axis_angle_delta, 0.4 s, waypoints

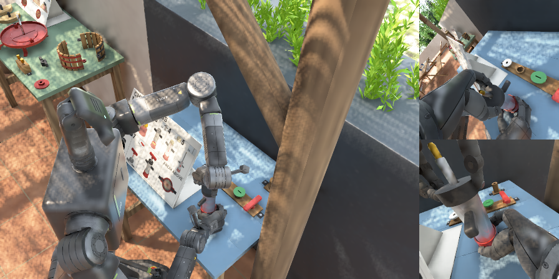R 345 135 28, -21 79 -58, 97 25 0, 53, tips 17 13 125, 23 81 125, 5 81 125, -10 43 55, -22 42 50. L 343 140 166, 0 0 -100, 34 -94 0, 51, tips 19 -12 125, 24 -79 126, 5 -77 125, -11 -43 56, -22 -41 51. Base. Camera 298 -715 1352, 3 68 -74, 100 -3 2

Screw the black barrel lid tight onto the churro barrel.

right position: -0.1 0.0 0.0; rotation: 0.09 0.39 0.92 0.7; gripper: 5.8; thumb: 0.0 -0.3 0.0; index: 0.0 0.3 0.1; middle: 0.0 0.3 0.1; ring: 0.0 0.0 0.0; little: 0.0 0.0 0.0
left position: 0.0 0.0 0.0; rotation: 0.07 0.17 -0.98 0.8; gripper: 5.6; thumb: 0.0 0.3 0.0; index: 0.0 -0.3 0.0; middle: 0.0 -0.3 0.0; ring: 0.0 0.0 0.0; little: 0.0 0.0 0.0
base: 0.0 0.0 0.0
